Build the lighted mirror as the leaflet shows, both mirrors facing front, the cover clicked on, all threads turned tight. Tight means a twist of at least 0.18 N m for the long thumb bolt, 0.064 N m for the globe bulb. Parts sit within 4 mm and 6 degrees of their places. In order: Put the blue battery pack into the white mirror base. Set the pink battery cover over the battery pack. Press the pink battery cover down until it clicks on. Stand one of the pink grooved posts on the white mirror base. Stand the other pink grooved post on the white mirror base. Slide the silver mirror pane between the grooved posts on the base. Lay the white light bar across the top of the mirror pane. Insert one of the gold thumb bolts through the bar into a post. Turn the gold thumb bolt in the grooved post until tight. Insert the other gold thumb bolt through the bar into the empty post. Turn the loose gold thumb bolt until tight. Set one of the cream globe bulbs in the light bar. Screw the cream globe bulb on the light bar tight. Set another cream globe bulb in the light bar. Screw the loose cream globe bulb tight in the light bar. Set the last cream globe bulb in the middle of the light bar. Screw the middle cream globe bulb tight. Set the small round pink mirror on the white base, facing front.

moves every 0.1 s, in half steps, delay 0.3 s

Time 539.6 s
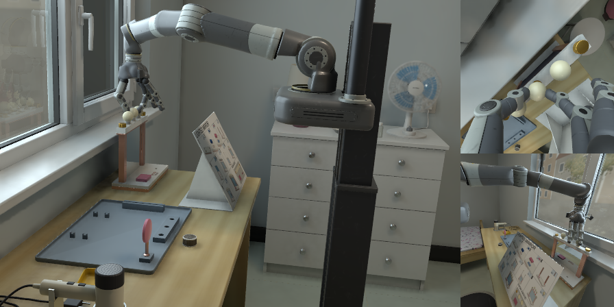C515 R411597768500600500591500541027t500474676i530608670m500525678r470607670e472516690

R498502500500596500500i500501499
R498502500500596500500e496530494
R500502500500598500500
R500502500500598500500i500499500
R500502500500598500500
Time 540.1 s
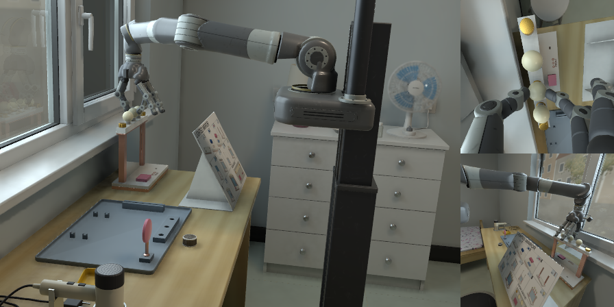C515 R411597768500600500587500450027t500474676i530607670m500525678r470607670e471523689

R498502500500594500500e498530500
R498502500500576500500
R500502500500554500500
R500502500500528500500
R498502500500508500500
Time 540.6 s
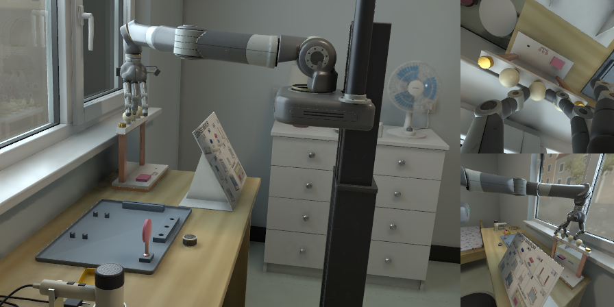C515 R411597768500600500517500401027t500474676i530606670m500525678r470607670e470530688

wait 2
R500500500t500502499m500495499
R500498500t500499500m500499500
R498496500t500499500m500502500
R498496500500494500500t500498500m500503500
R500498500500478500500t500496500m500504500
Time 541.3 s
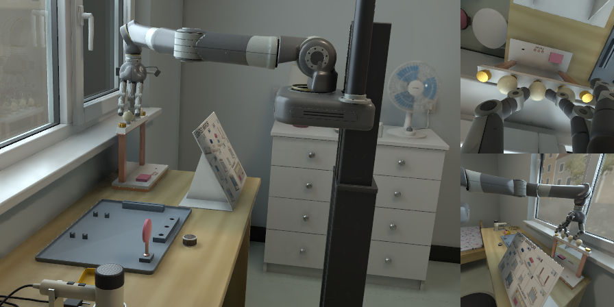C515 R411597767500600500504500400028t500473676i530606670m500525678r470607670e470530688

R502498500500456500500t500493500i500505497m500506500r500505497
R502498500500430500500i500511492r500511492e500486500
R500500502500410500500i500513491r500514490
R500500500500404500500i500511492r500512491
R500498500500404500500i500507494r500508494
